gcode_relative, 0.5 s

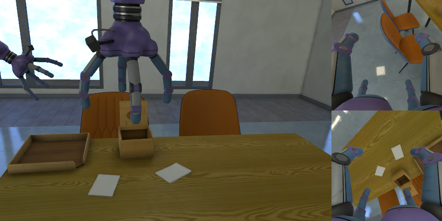R 504 -555 292, 5 6 -100, 48 88 8, 174, tips 0 -97 179, 97 0 179, 0 97 179, -97 0 179. L 651 314 159, 68 -45 -58, -21 -88 43, 195, tips 0 110 179, 110 0 179, 0 -110 179, -110 0 179. Camera 142 -1023 469, 69 65 -33, 70 -71 5

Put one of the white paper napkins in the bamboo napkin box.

T1 G91 G1 X37.2 Y1.8 Z-76.6 A7.2 B-15.1 C8.7 S140.0
T1 M100 (thumb) 0.0 11.5 0.4
T1 M100 (index) -20.9 0.0 0.4
T1 M100 (middle) 0.0 -20.9 0.4
T1 M100 (ring) 20.9 0.0 0.4
